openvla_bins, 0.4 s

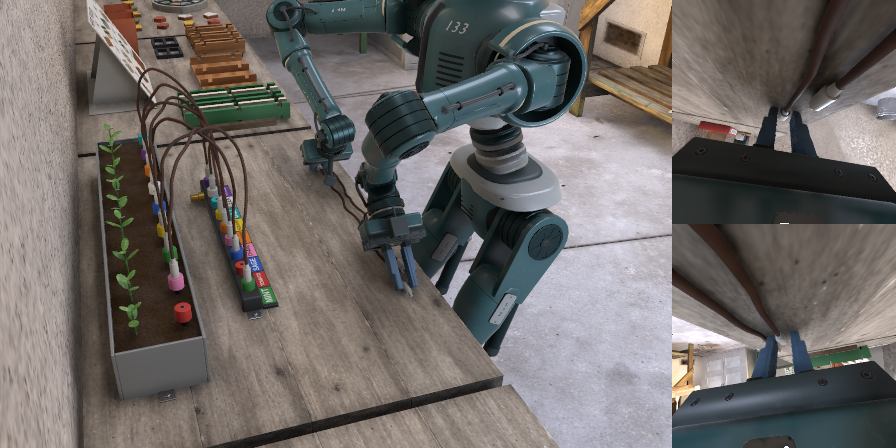R -44 -146 1683, -23 25 94, -95 15 -27, 19. L 126 106 1257, 23 95 -24, 95 -16 28, 19. Base. Camera 744, 0 -86 -51

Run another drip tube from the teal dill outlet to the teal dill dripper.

128 128 128 129 127 129 1 128 128 128 129 128 127 0 128 128 128
